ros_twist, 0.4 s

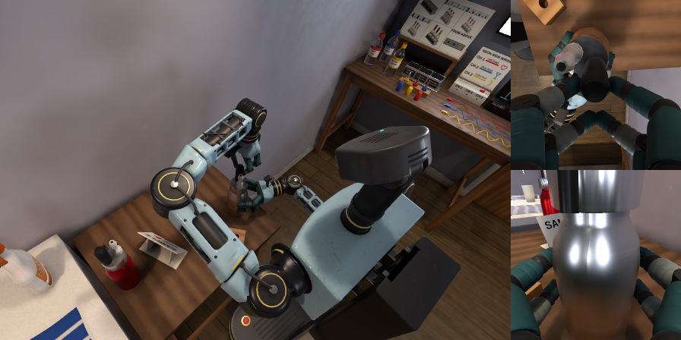R 415 22 93, 37 92 -8, 93 -37 0, 66, tips 18 -41 131, 19 42 131, -19 42 131, -19 -42 131. L 430 -4 245, 0 0 -100, 100 5 0, 20, tips 19 17 131, 19 -19 132, -19 -5 127, -19 6 127. Base. Camera 1 401 951, 43 -46 -77, -63 -77 11

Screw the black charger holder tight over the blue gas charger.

right_twist: {linear: {x: 0.000, y: 0.000, z: 0.000}, angular: {x: 0.00, y: 0.00, z: 0.00}}
right_gripper: {position: 0.051}
right_thumb: {thumb_x: 0.000, thumb_y: 0.000, thumb_z: 0.000}
right_index: {index_x: 0.000, index_y: 0.000, index_z: 0.000}
right_middle: {middle_x: 0.000, middle_y: 0.000, middle_z: 0.000}
right_ring: {ring_x: 0.000, ring_y: 0.000, ring_z: 0.000}
left_twist: {linear: {x: -0.001, y: 0.000, z: 0.000}, angular: {x: 0.00, y: 0.00, z: -0.06}}
left_gripper: {position: 0.005}
left_thumb: {thumb_x: 0.000, thumb_y: 0.000, thumb_z: 0.000}
left_index: {index_x: 0.000, index_y: 0.002, index_z: -0.002}
left_middle: {middle_x: 0.000, middle_y: 0.002, middle_z: -0.002}
left_ring: {ring_x: 0.000, ring_y: -0.002, ring_z: -0.002}
cmd_vel: {linear: {x: 0.000, y: 0.000}, angular: {z: 0.000}}
